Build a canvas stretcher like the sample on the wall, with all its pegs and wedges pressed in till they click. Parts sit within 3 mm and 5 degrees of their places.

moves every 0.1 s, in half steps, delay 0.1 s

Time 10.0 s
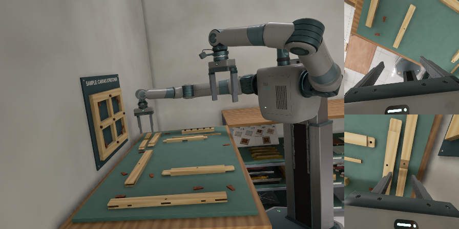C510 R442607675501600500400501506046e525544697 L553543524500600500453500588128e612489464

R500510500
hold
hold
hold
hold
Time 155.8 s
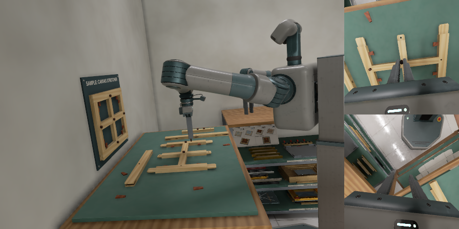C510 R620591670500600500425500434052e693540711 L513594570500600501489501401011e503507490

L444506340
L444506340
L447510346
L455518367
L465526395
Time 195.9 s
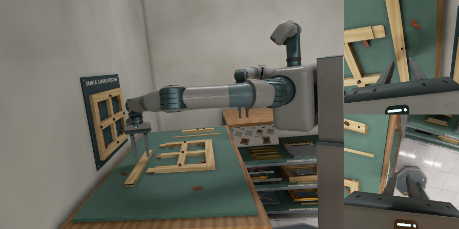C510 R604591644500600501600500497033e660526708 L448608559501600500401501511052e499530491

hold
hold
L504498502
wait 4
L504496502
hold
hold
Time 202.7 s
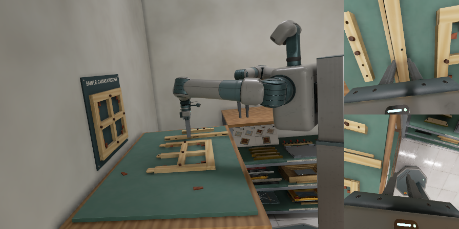C510 R605591645500600500600500497033e660526708 L515615655500600500489500401039e513527573

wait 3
L500500500
hold
hold
L502498498
hold
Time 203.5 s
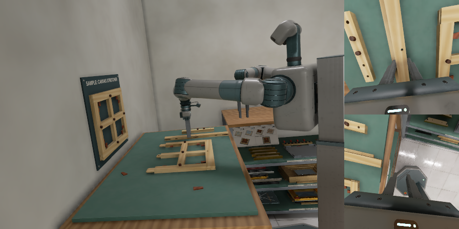C510 R605591645500600500600500497033e660526708 L515615656500600500489500401039e513527573

hold
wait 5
L500498498500500500513
hold
hold
hold
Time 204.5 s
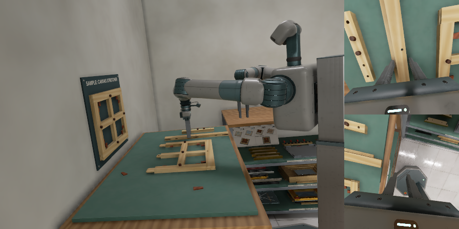C510 R605591645500600500600500497033e660526708 L515615656500600500489500401052e513527573

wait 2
L502468498
L504442502500500500474
L524428522
L548436548
L577454578
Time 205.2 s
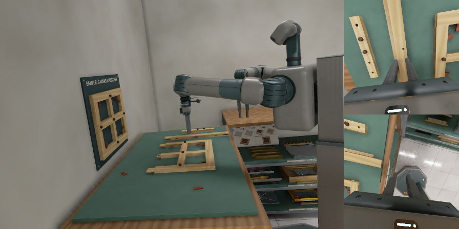C510 R605591644500600500600500497033e660526708 L516607658500600500489500401026e514523574

L595470598
L608488607
L608502607
L594514592502500502500
L574522572
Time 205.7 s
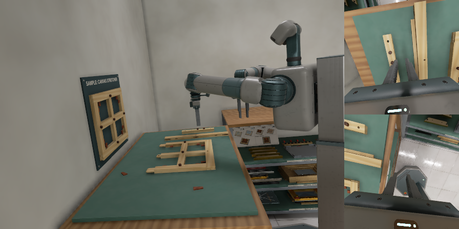C510 R605591645500600500600500497033e660526708 L538603681500600499489499401026e534525597

L544524542
L520522518
L504516504
L502512498
hold
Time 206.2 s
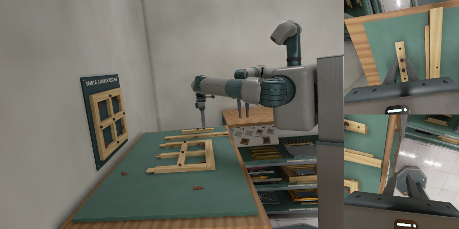C510 R605591645500600500600500497033e659526708 L544608687500600500489500401026e541528602

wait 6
L500496496
hold
hold
L500498496
hold
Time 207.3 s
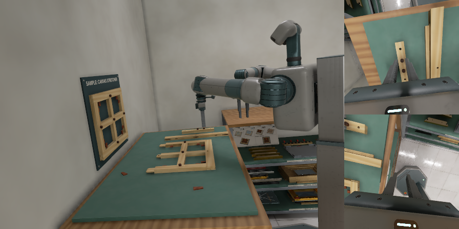C510 R605591645500600500600500497033e659526708 L544608687500600500489500401026e540529602

hold
L499504494
L499510492
L499518492
L500520496
hold
L502506498
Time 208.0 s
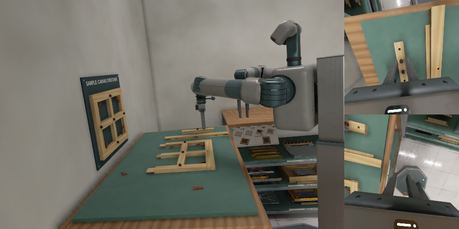C510 R605591645500600500600500497033e659526708 L543611686500600500489500401026e540530602

hold
L502500496500500500474
hold
hold
L500498496
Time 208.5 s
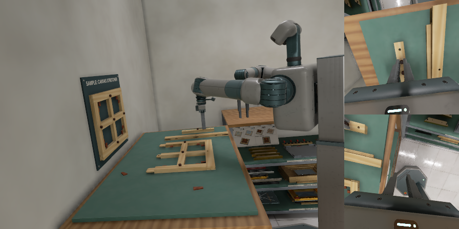C510 R605591645500600500600500497033e659526708 L543612686500600500489500401011e540531602

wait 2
L500454496
L499414490
L499400460
L495416422
L492446380
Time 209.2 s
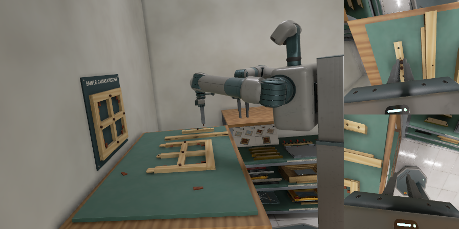C510 R605591645499600500600501497033e659526708 L543599681499600500489500401011e535521596

L487468353e400444382
L486484335e401454370
L487490326e408462363
L489492322e418468360
L489492320e428472358
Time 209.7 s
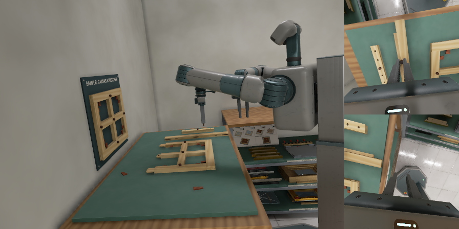C510 R605591645500600500600500497033e660526708 L540595653499600501489501401011e518512575

L489496320e435480355
L487498320e443488350
L487502320e453494349
L487504322e461500345
L489504322e468506342
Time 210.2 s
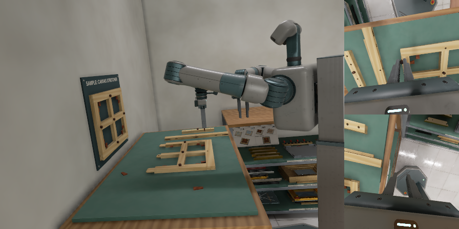C510 R605591645500600500600500497033e660526708 L537594613499600501489501401011e503506537

L489506322e476514335
L489510322e486522331
L489514326e495530328
L491522348e503536347
L494526380
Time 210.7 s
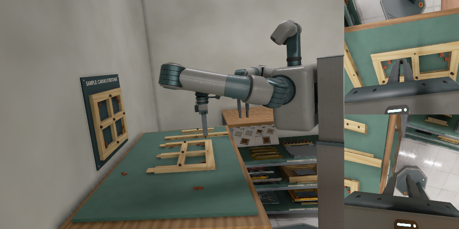C510 R605591644500600500600500497033e660526708 L534596578500600501489501401011e500510502

L498530424
L499526462
L501520486
L502512498
hold
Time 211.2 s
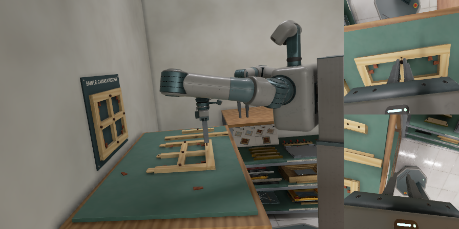C510 R604591644500600500600500497033e660526708 L534601568500600500489500401011e501515492

L502500500
hold
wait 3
L502500502
hold
hold
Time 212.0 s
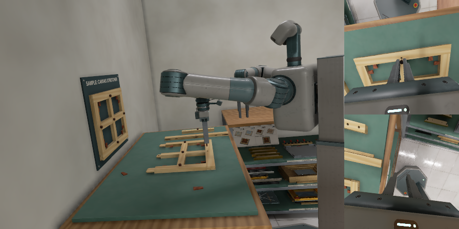C510 R604591644500600500600500497033e660526708 L534602568500600500489500401011e501515493

hold
L504498500
hold
hold
L502498500
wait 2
L502510500
L502524498
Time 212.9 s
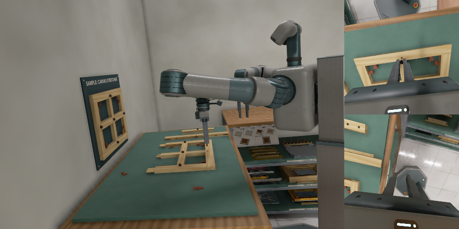C510 R604591644500600500600500497033e660526708 L534602569500600500489500401011e501516493

L502530498
L502530498
L502522500
L502516500
L502510500
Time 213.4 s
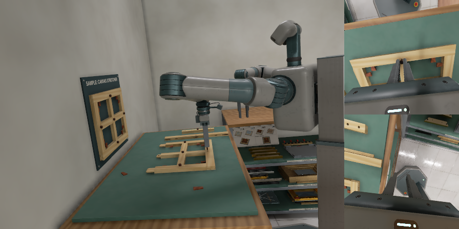C510 R604591644500600500600500497033e660526708 L534608568500600500489500401011e500519494

L502508500
hold
hold
hold
hold
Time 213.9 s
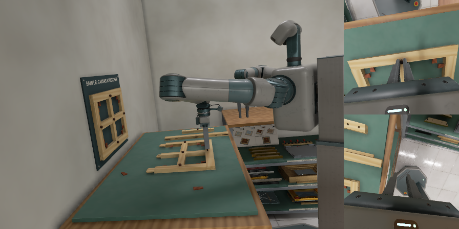C510 R604591644500600500600500497033e660526708 L534609569500600500489500401011e499520494

L502508500
L502516500
L502524500e497506508
L502526500
L502526500
L502526500
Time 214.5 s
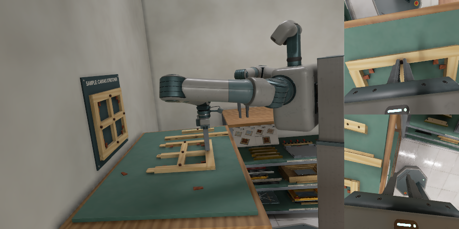C510 R605591644500600500600500497033e660526708 L534612569500600500489500401011e499520496

L502524500
hold
hold
hold
L500508498
L500498498
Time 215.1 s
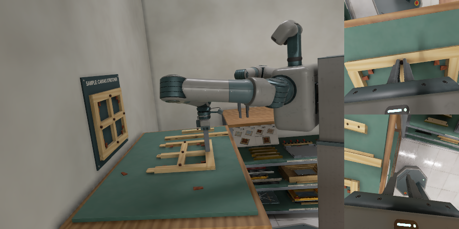C510 R605591644500600500600500497033e660526708 L534613569500600500489500401012e499521496

L502496498
L502496500500500500514
L502496500
hold
hold
hold
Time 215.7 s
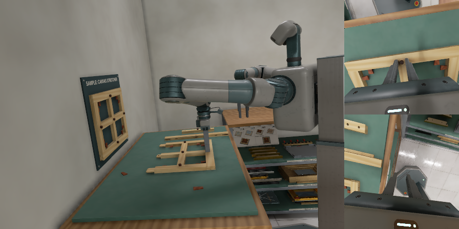C510 R605591644500600500600500497033e660526708 L534613569500600500489500401026e499521495

hold
L502478500
L496458496500502500507
L469444487500508500500
L436444475500516500500
L398452461500526500500e523502414
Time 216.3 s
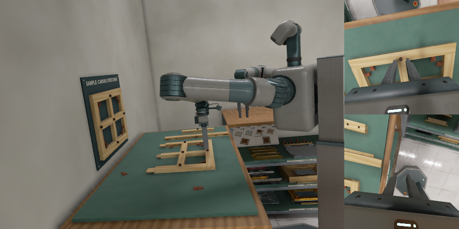C510 R605591645500600500600500497033e660526708 L529605567500600500485500401033e501519489

L373462451500532500500e526510407
L357472444500536500500e527516413
L350482441500538500500e524522430
L350490441500538502500e519522446
L350494441500538502500e515520461
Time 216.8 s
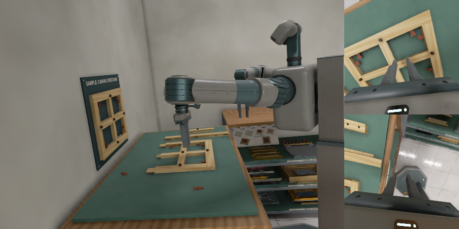C510 R604591644500600500600500497033e660526708 L504600557501600500463501407033e505521474

L349496443500538502500e508516477
L349498443500538502500e503512490
L349500443498538504500e496510504
L349502443498538504500e493506513
L349504443498538504500e486504527
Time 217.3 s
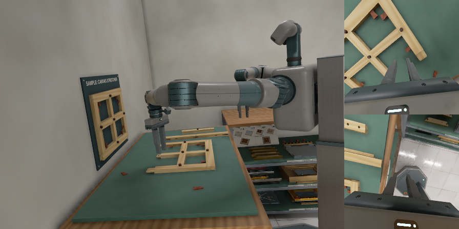C510 R604591644500600501600500497033e660526708 L469600544501600500438501422033e507525469

L349506443500540504500e481500540
L349522443500540504500
L353536444498538504500
L374540453498532504500
L401538464498526504500
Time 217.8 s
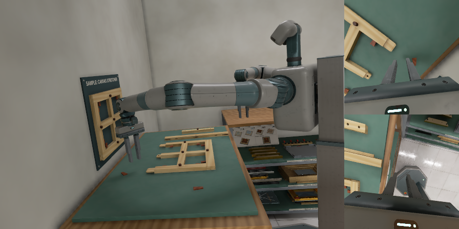C510 R604591644500600501600500497033e660526708 L438605533502600501419502441033e503527478

L440530479
L471524490
L492516499
L500510500
hold
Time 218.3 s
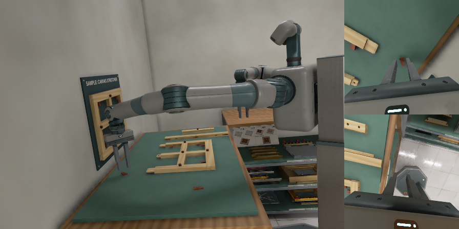C510 R604591644500600501600500497033e660526708 L430610530500600500415500447033e501530483

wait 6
L504496502
hold
hold
hold
L504518498500502500500
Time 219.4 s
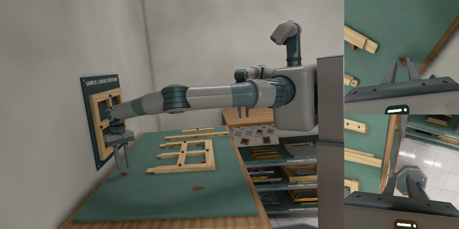C510 R604591644500600500600500497033e660526708 L430611530500600500415500447033e501530483

L504538498500504500500
L504544498
L504532500500504500500
L504514500
L504504500
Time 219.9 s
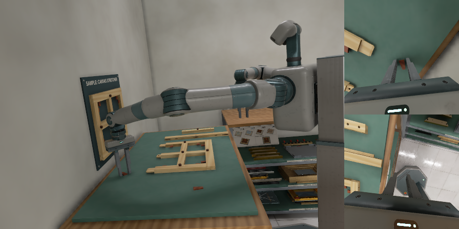C510 R604591644500600500600500497033e660526708 L430617530500600500414500449033e501532484

hold
hold
hold
L504500500500500500467
hold
hold
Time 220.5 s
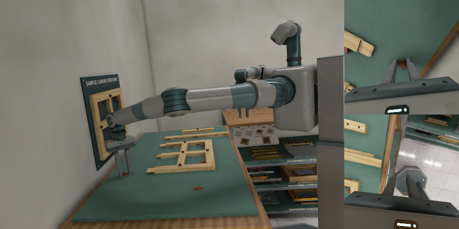C510 R604591644500600500600500497033e660526708 L430618530500600500414500449019e501533483

hold
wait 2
L502460500
L506422505
L519404533500506500500e503456508
L540416565500512500500
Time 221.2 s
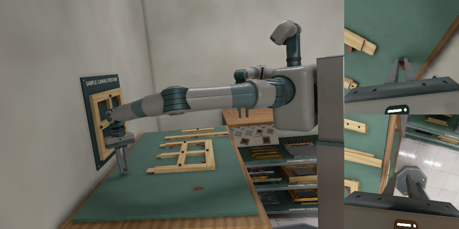C510 R604591644500600501600500497033e660526708 L431609531500600500414500450019e501529482

L559440603500520500500
L571460628500524500500
L578474642500528500500
L583482647500528498500
L585488649500528498500e487482581
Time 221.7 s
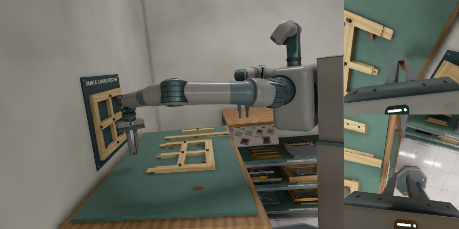C510 R604591644500600500600500497033e660526708 L443601553499600500407499463019e500524488

L587490649500528498500e488480591
L585492649502528500500e488482599
L585494649502530500500
L585498649502530500500
L585498649500530500500
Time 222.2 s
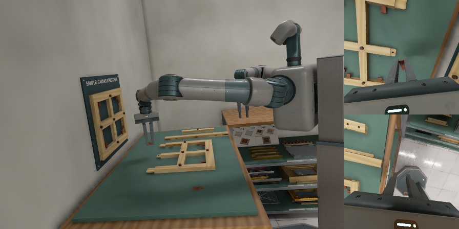C510 R604591644500600501600500497033e660526708 L460599584500600500401500483019e498520506

L585500649500528500500
L585502649500528500500e511498632
L585506649502528500500e518500635
L583512649502528500500
L583528647502528500500
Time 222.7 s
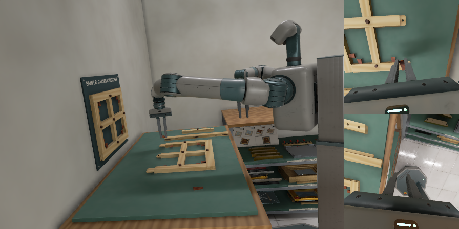C510 R604591644500600501600500497033e660526708 L477600616500600499400500504019e499519532

L581544644502528500500
L571548624502524500500
L557542598502520500500
L535532557
L516524527
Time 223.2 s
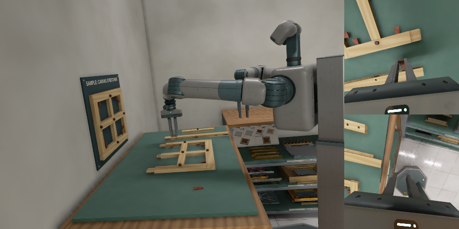C510 R605591645500600500600500497033e660526708 L491609642501600499402501521019e505525558

L504518506
L500510500
hold
hold
hold
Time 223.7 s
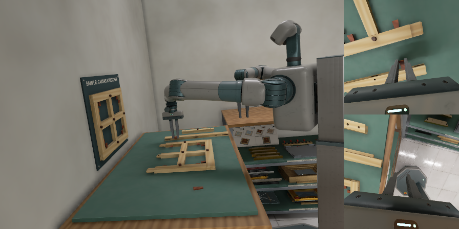C510 R605591645500600500600500497033e660526708 L493612644501600500403501523019e507527561

hold
hold
hold
L502500496
L501500494
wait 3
L500498498
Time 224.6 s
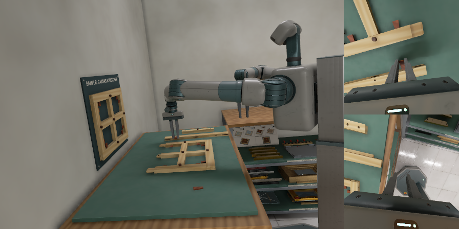C510 R605591645500600500600500497033e660526708 L492612644501600500403501523019e506528561

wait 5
L502512500500498502500
L502524502
L502526504
L503514506
L503504510
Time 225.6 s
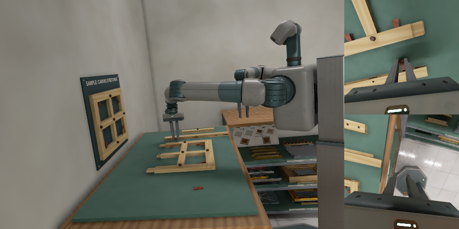C510 R605591645500600500600500497033e660526708 L492615644500600500402500522019e507529562

L503498512
L503498514
L503498514
hold
L502498504
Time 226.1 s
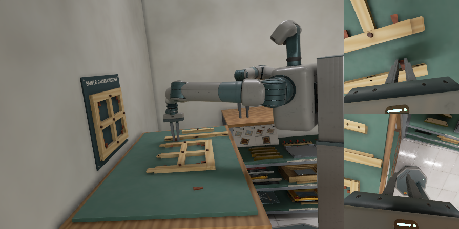C510 R605591645500600500600500497033e660526708 L493616647500600500402500522019e508530565

hold
hold
L503498508
L504500518
L504500524
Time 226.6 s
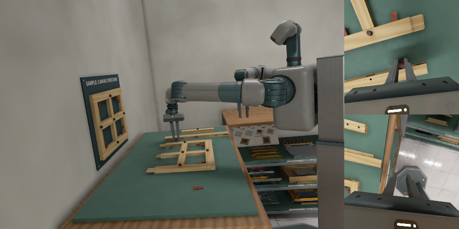C510 R605591644500600500600500497033e660526708 L493616649500600500402500522019e509531567

L504502522
L504502522
hold
hold
hold
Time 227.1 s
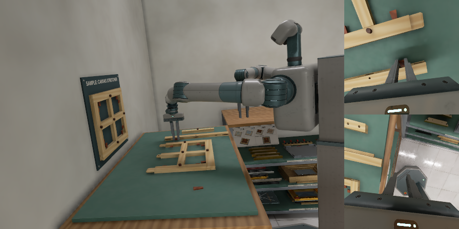C510 R604591644500600501600500497033e659526708 L493616649500600497402500521019e511532570

hold
hold
L503498506
L502498498
L502496496
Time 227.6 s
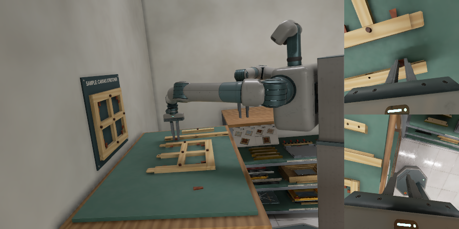C510 R605591644500600500600500497033e660526708 L493616650500600498402500522019e511532570

L502496498504500500514
hold
L504498498
hold
L502498498
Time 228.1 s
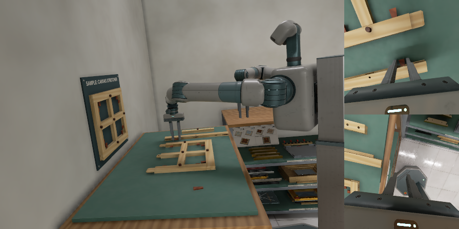C510 R605591645500600500600500497033e660526708 L493616650500600500402500521033e510531568

hold
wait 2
L502470498
L502442498
L502420498e506456501
L502418498
